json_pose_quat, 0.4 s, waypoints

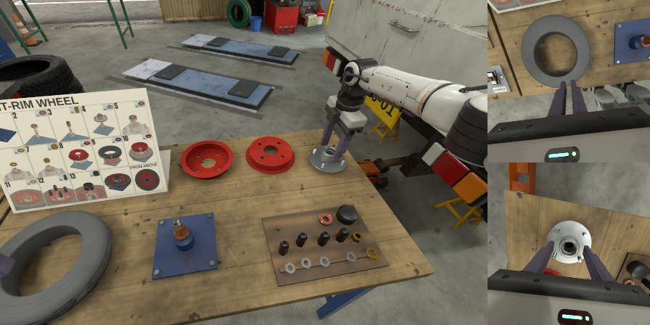R 619 -381 874, 0 0 -100, -100 -3 0, 72. L 331 359 998, 0 0 -100, 0 -100 0, 12. Base. Camera 149 -13 1363, 68 -11 -72, -16 -99 0
{"right": {"position": [0.619, -0.381, 0.874], "rotation": [0.001, 0.717, -0.698, -0.001], "gripper": 0.072}, "left": {"position": [0.331, 0.359, 0.998], "rotation": [0.002, 1.000, 0.000, -0.001], "gripper": 0.012}, "base": [0.000, 0.000, 0.000]}

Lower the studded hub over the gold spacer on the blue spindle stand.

{"right": {"position": [0.618, -0.381, 0.857], "rotation": [0.001, 0.716, -0.698, 0.000]}, "left": {"rotation": [0.001, 1.000, 0.000, -0.001]}}
